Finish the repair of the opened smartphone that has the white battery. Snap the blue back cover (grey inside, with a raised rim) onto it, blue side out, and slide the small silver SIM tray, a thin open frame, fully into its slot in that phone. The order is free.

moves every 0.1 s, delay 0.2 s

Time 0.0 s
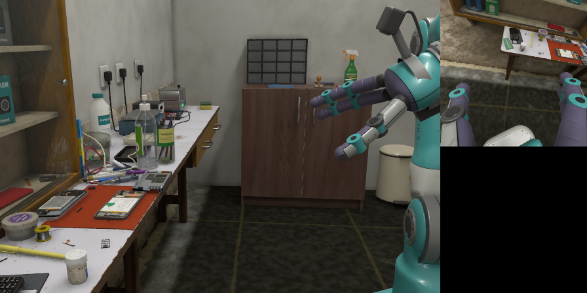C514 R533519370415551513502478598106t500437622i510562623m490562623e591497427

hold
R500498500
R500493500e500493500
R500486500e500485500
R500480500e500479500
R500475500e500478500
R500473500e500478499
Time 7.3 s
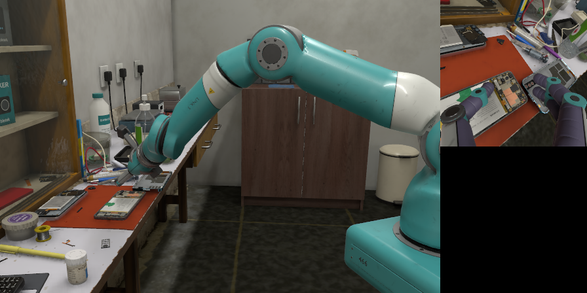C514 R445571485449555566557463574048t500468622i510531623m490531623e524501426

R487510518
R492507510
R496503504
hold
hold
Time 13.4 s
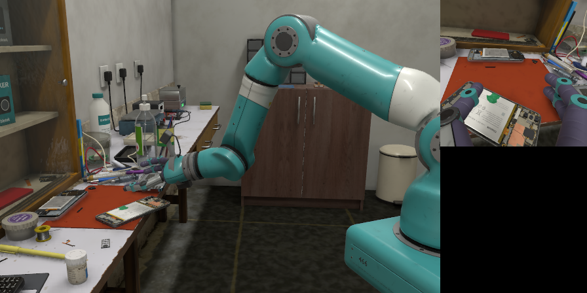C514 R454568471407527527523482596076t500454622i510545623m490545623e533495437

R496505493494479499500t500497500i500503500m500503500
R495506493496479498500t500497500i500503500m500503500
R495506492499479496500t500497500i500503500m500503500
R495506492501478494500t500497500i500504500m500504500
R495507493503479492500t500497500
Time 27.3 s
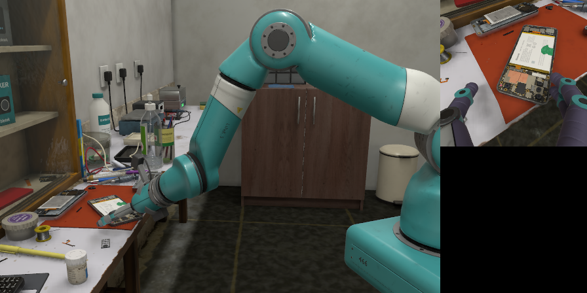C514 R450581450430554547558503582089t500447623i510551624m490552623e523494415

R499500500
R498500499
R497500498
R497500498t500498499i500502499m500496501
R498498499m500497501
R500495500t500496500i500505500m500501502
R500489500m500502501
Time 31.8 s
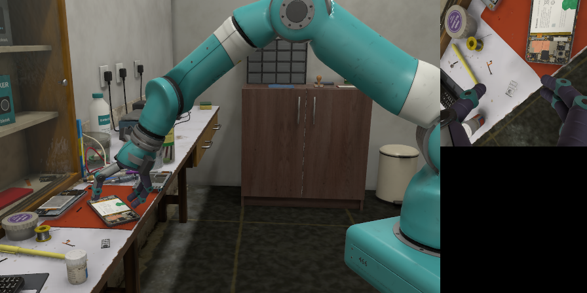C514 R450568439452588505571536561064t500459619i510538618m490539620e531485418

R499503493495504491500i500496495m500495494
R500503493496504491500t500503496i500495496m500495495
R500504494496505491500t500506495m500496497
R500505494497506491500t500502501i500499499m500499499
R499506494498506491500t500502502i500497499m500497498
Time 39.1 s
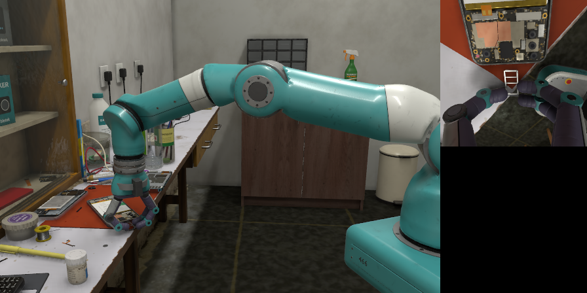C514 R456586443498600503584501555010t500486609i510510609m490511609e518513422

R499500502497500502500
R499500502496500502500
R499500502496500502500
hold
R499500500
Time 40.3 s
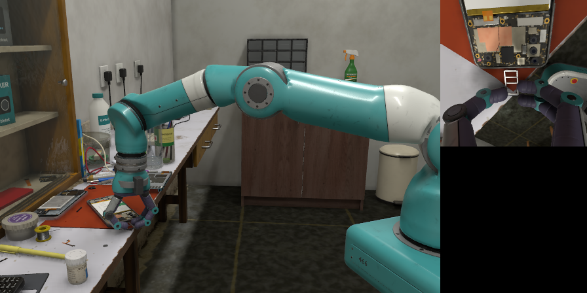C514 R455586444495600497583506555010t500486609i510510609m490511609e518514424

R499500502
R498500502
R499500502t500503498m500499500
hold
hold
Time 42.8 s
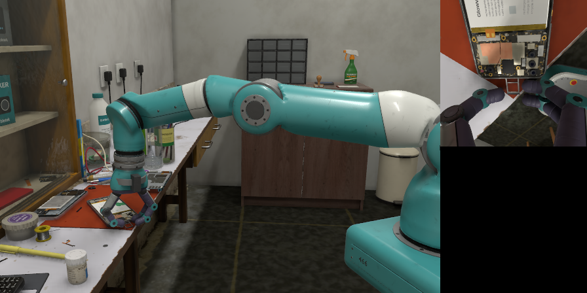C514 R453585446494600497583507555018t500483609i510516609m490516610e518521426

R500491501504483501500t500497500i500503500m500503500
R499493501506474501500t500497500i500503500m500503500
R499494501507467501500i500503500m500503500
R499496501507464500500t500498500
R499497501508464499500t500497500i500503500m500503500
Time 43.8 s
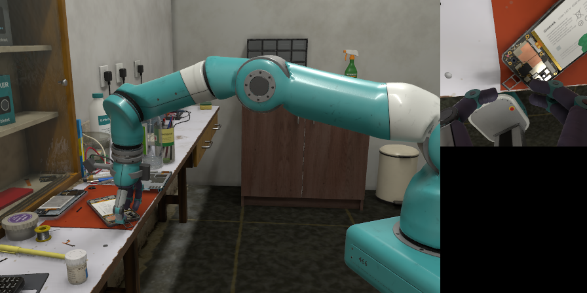C514 R452580448491599510504490599035t500475608i510525610m490524610e519511422

R499504501507466497500
R499504501506473497500t500499500
R499504501504482498500
R500502500502491499500
hold
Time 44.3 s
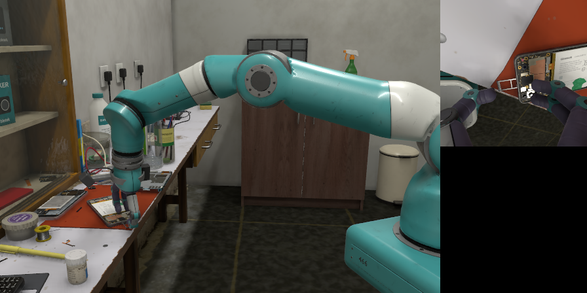C514 R452583449489598517450480584038t500473608i510526610m490526610e519509421

hold
hold
R499502500
R499505500
R498506500
R498504501
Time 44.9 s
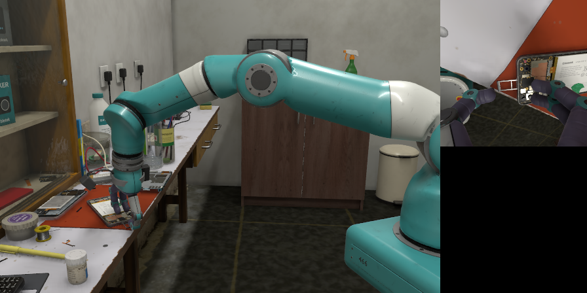C514 R452583449489598517446479581039t500473608i510526610m490526610e519509421

R498502503
R497500505
R497499505
R496498506
R496498506501500501500
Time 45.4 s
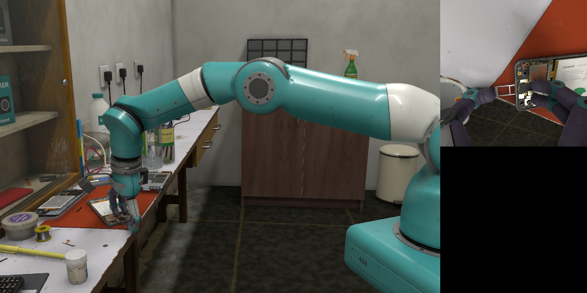C514 R450585450489598517446480582039t500473608i510526610m490526610e518513421

R496499507
R495499506502500501500
R496500506
R496500505
R498500504501500501500
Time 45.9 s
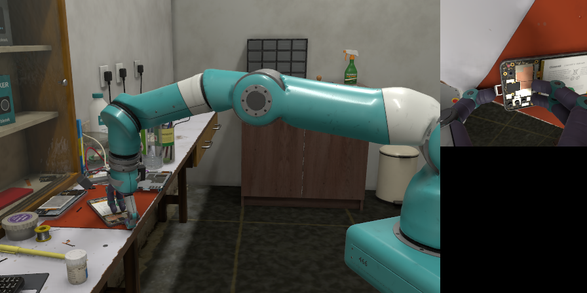C514 R448584453488598518446478581039t500473608i510526610m490526610e517518423

hold
R500499500500500500500t500499500i500502500m500502500
R501496497497500498500m500502499
R504492494494499498500t500497500i500504500m500504500
R506487492492499498500t500496500i500504500m500504500
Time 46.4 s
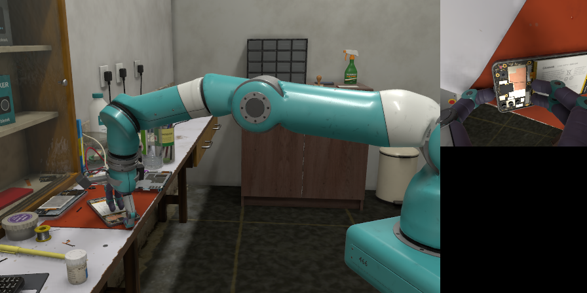C514 R447584454487597520446476581040t500472608i510526610m490526610e517520423

R506483492491500499500t500497500
R505486493492500499500t500497502i500504502m500504502
R504490494493500499500
R503495496
hold
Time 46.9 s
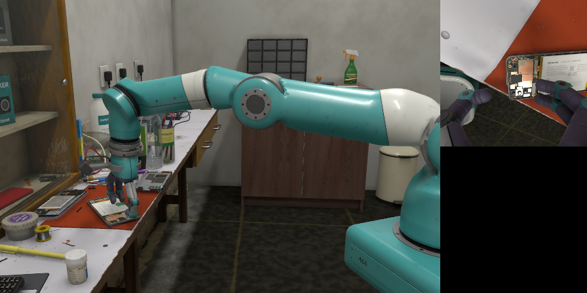C514 R450578451489599507445488583049t500468609i510531610m490531610e518518425

hold
hold
R500501501t500501499
R500502501501500500500t500504498i500496498m500496498
R499504501503500500500t500505498i500497499m500497499
R499505500503500501500t500502499i500497498m500497498
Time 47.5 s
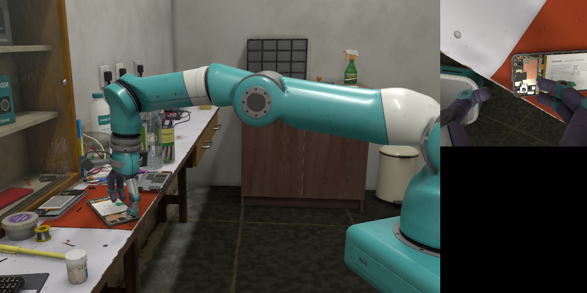C514 R450577450490599504445491583052t500467610i510533612m490533612e518518425

R499506500503500501500t500502500i500496499m500496499
R499505500503500501500t500506500
R499506500503500500500i500495500m500495500
R499505501503500500500t500505500i500495500m500495500
R500506501504500500500i500495500m500495500
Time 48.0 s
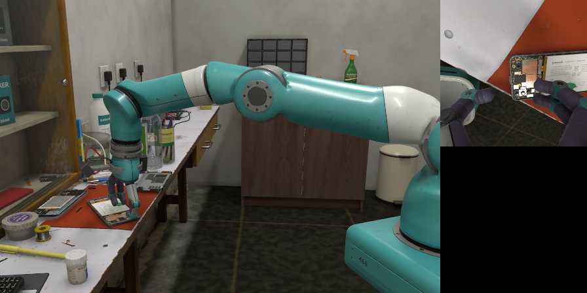C514 R450579450489599508445487583041t500472609i510528609m490528609e518515424

R500506501504500501500t500505500i500495500m500495500
R499505501503501501500t500501500i500495500m500495500
R499505501503501500500t500505500i500495500m500495500
R499506500503500500500t500502500i500495500m500495500
R500507500t500503500i500495500m500495500
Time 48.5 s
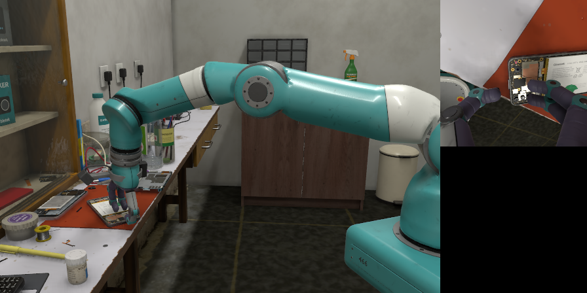C514 R450582451488598514446482582027t500479609i510521609m490521609e518514422

R500508500501500501500t500502500
R500509501501500501500t500503500i500496500m500496500
R499506501502500501500t500504500
R500506500503500501500t500504500i500497500m500497500
R499507500503500502500t500504500m500497500
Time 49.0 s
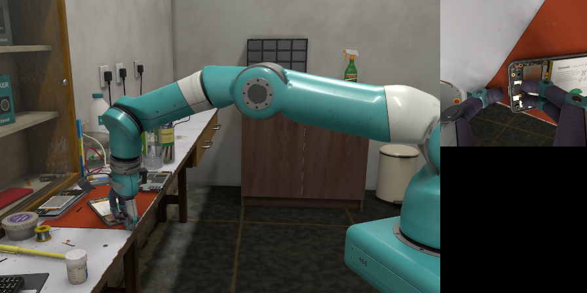C514 R450585451488598518446479582018t500482609i510515609m490515609e518514422

R499507501503500502500t500502498i500498499m500498499
R499507502503500501500t500506496i500494497m500494497
Rt500507496i500493497m500494497
R499506502t500509496i500492497m500492497
R499505502t500507498i500494498m500494498
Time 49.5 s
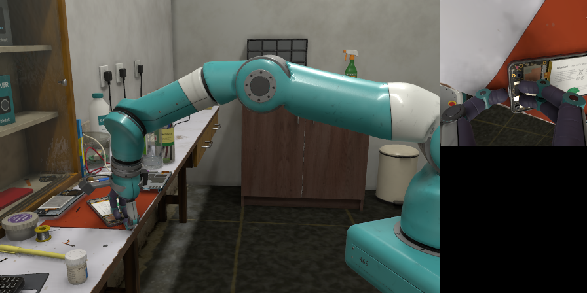C514 R450586451485596522447473580009t500487606i510511608m490511608e518511421

R499504503499500499500i500495499m500495499
Rt500507498i500496500m500496500
R498504503499500499500t500505499i500498501m500498501
Rt500504500i500500502m500500502
Rt500502500i500502502m500502502
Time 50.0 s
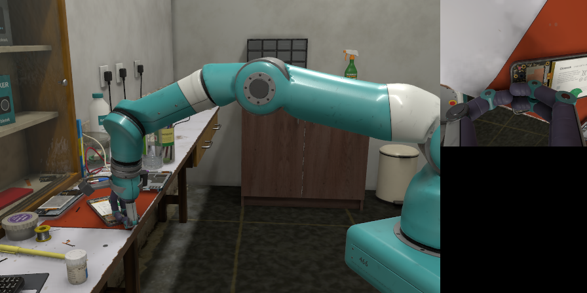C514 R450586451486597521446474580000t500492604i510502604m490503604e518512421

Rt500501501i500503503m500503503
Rt500500501i500504503m500504503
Rt500499502i500504504m500505504
Rt500499502i500505504
Rt500499502
R499504502t500499502
R500504502i500504503m500504503
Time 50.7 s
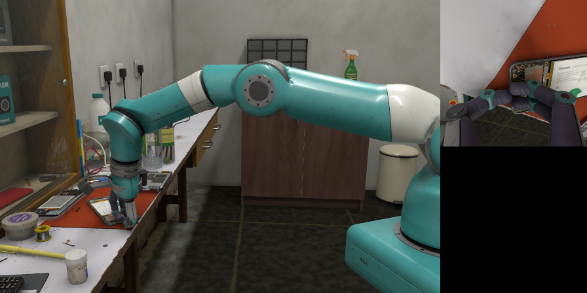C514 R449586451486597521446475581000t500491605i510503605m490504606e518513421

R500503502t500497502i500507503m500507503
R500501501t500496502i500508503m500508503
R501499500t500495503i500508503m500508503
R501497499498500499500t500492503i500510502m500510502
R501495499497500498500t500495501i500508502
R500493500496501497500t500495500i500506500m500506500
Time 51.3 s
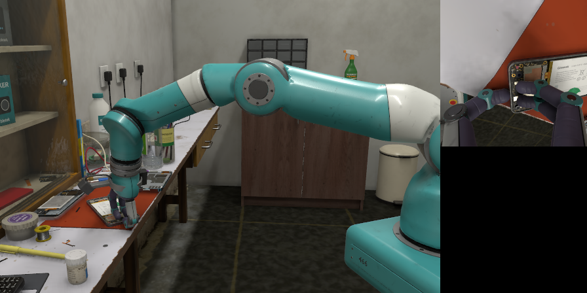C514 R450585451486597521446475581008t500488607i510510608m490511608e518512421

R500492500495500497500t500498500i500502500m500502500
R501492500495500497500t500495501i500504500m500504500
R501492499495500498500t500497500i500502500m500502500
R501492499495500499500t500494500i500506500m500506500
R501493499495500500500t500497500i500503500m500503500
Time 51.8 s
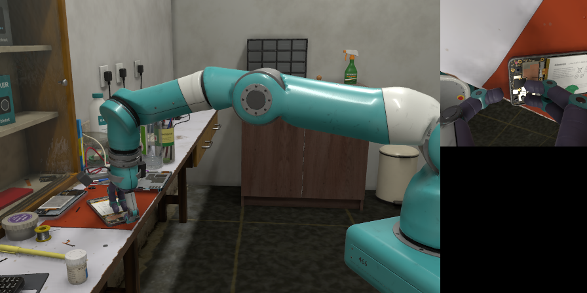C514 R450582451491599514446483582023t500481609i510519609m490519609e517517423

R501492500496500501500t500493501i500506500m500506500
R501493499496499501500t500498500i500502500m500502500
R501494499497499501500t500495500i500505500m500505500
R501495500498500501500t500497499
R500497500
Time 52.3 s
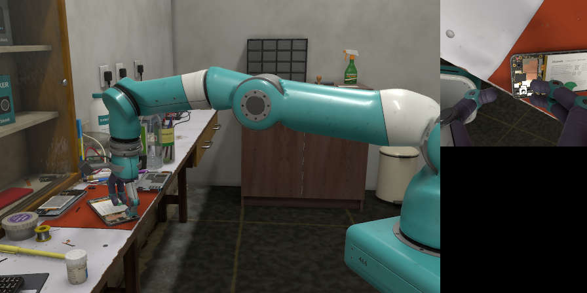C514 R450578450491599506445490583036t500474609i510525609m490525609e518519425

R500499500499500500500
Rt500499500
hold
Ri500501500
Rt500496505i500505504m500505504
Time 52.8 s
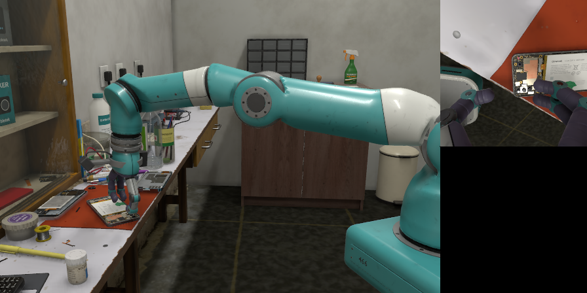C514 R450577450490599504445491583043t500471608i510528609m490528609e518518425

Rt500486513i500515512m500515512
Rt500475514i500526513m500526513
Rt500475509i500527509m500527509
Rt500483503i500516504m500516504
Rt500490499i500509500m500509500
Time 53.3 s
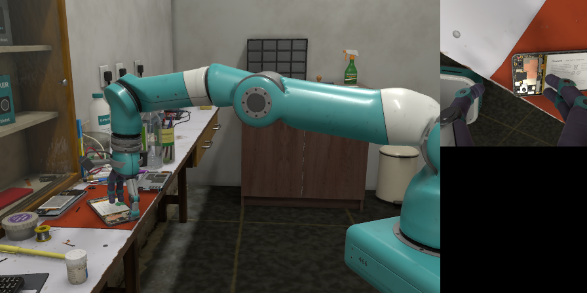C514 R450577450490599504445491583083t500451622i510549622m490549622e518518425

Rt500495499
Rt500497499
Ri500500499m500501500
R500499500499501501500i500499500m500499500
R500498501497502503500t500501500
R500496501494503507500t500505502i500497501m500496501
R499495501492505510500t500504500i500497500m500497500
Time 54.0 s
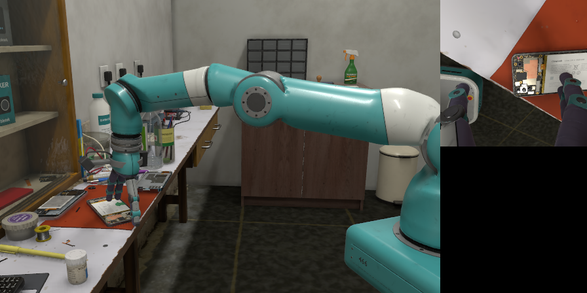C514 R450577450489599503445491583106t500436622i510562623m490563623e518517425

R499494501490509513500t500503501i500497501m500498501
R499494502490512516500t500501499i500498499m500498499
R500494502491515517500t500501500i500499500m500499500
R500495501493517516500t500505501i500496501m500496501
R499497501495519515500t500502500i500501500m500501500
